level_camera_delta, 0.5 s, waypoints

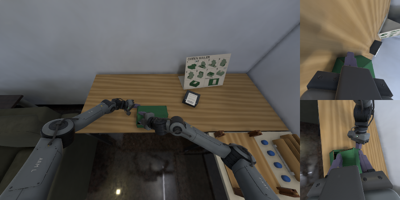R -61 634 268, -56 64 52, -1 -63 78, 52. L -95 758 422, 74 62 26, 58 -79 21, 0. Base. Head 0 57. Camera 798, 0 84 54, 100 0 0

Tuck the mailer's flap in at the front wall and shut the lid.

R500536506491500500499 L500500499 B500500500 E501500
